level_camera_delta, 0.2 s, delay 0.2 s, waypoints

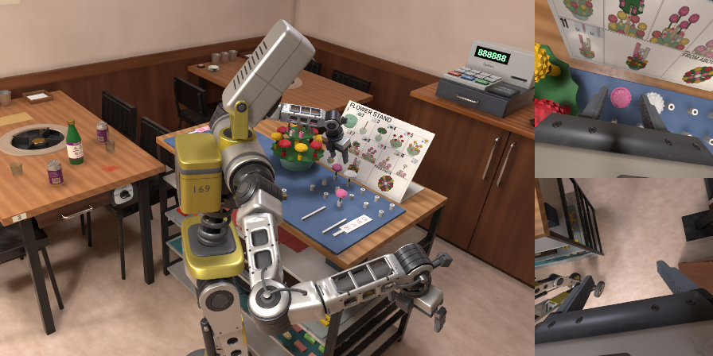R 393 782 776, 31 91 29, 69 0 -73, 110. L 360 888 1711, 31 90 30, 69 0 -72, 55. Base. Camera 1000, 4 51 86, 100 -7 0

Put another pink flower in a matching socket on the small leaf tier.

R501500501500500500500 L500506500500500500500 B500500500
